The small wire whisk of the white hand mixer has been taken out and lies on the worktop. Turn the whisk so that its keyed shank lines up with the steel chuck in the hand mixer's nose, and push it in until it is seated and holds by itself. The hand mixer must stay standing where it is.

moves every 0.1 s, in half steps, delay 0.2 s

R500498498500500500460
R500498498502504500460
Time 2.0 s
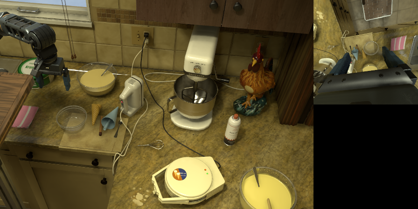C546 R406738500500600499401500510094e337702550

R504500499504510502460
R510506499505522505500
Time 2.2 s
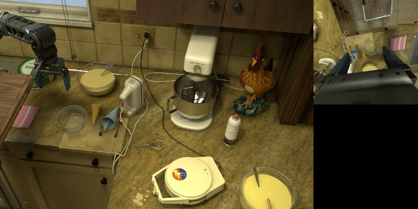C546 R406738500499600499401500511094e337702551

R516510502509534509462
R522516505513548512500
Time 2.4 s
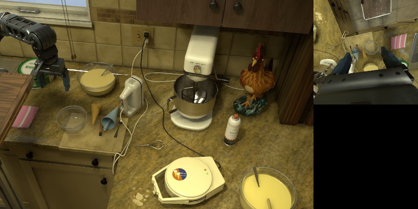C546 R407738500498600501401498516084e338702550

R528520506516560514500e559510493
R531524506520568517500e551486482
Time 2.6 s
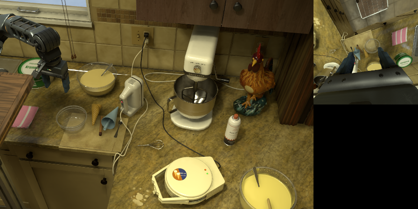C546 R409740500495600505405494529066e342704550

R535524507522574517500e553486481
R537524509522576517500e545480478
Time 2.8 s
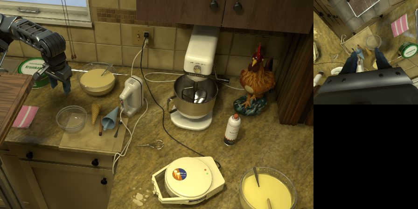C546 R412743501492599512415487550050e349705550

R539524509520576519500e541484479
R537522509520576519500e542500485
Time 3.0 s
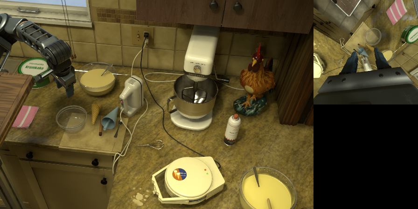C546 R416745502491597523432477570050e354703548

R539524509520578519500e543516491
R541524507522578517500e528492485
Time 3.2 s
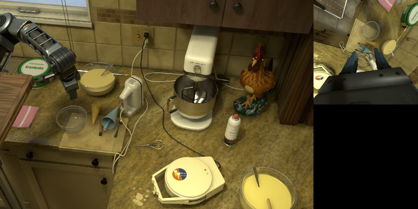C546 R420748503491594532456468584050e358701545

R541524507522576517500e518482482
R542522505522576517500e517494490
